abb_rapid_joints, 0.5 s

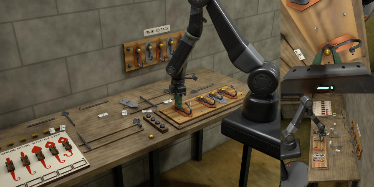R joints -22 46 106 1 27 -40, 455 90 848, 0 1 -100, -88 47 0, 33. Torso joints 501. Base. Camera -457 1108 1572, 69 -58 -43, -66 -75 -5
MoveAbsJ [-22.0,46.2,106.1,0.6,27.5,-40.3], vmax, fine, tool0;
g_MoveTo 32.6;
Set_torso [501.1];
Set_base [0.0,0.0,0.0];

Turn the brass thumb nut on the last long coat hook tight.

MoveAbsJ [-22.0,46.2,106.2,0.3,27.2,-108.2], vmax, fine, tool0;
